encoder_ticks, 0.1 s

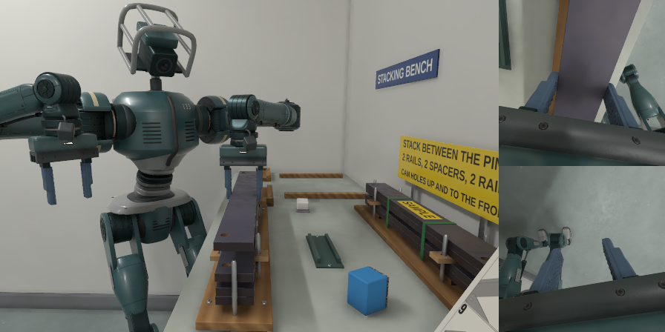R joints 85 76 -70 119 -83 104 36, 368 -340 172, 0 1 -100, 13 -99 -1, 56. L joints 92 15 -86 84 -88 95 -153, 481 18 136, 0 0 -100, -66 -75 0, 62. Torso joints 391. Base. Camera 1097 -457 335, -77 62 -16, 63 78 -1
3016,2915,1254,3399,1102,3227,2452,56,3095,2220,1072,3001,1042,3125,312,62,391,0,0,2048

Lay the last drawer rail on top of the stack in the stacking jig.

3016,2916,1254,3400,1102,3227,2452,56,3085,2225,1066,3006,1033,3116,306,52,391,0,0,2048
